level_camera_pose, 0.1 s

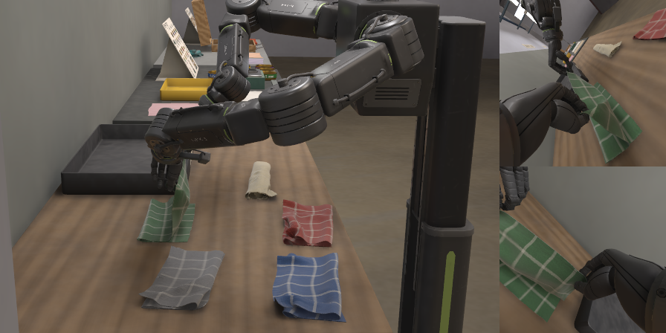R -155 432 1631, -12 99 0, -98 -12 -12, 0, tips 14 36 103, 18 47 105, 3 39 104, -10 38 102, -23 40 92. L -162 452 1425, -16 97 21, -4 20 -98, 0, tips 13 -39 101, 17 -47 105, 3 -47 104, -11 -43 102, -24 -45 92. Base. Camera 570, 0 27 96, 100 -1 0
R461608658488599500402488488000t500500500i500500500m500500500r500500500l500500500 L459613606484597521496520402000t500500500i500500500m500500500r500500500l500500500 B500500500

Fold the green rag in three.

R466612658490600500401490488000t501515493i499489496m501496498 L464617607486597521496520402000t502490495i500509496m500503498
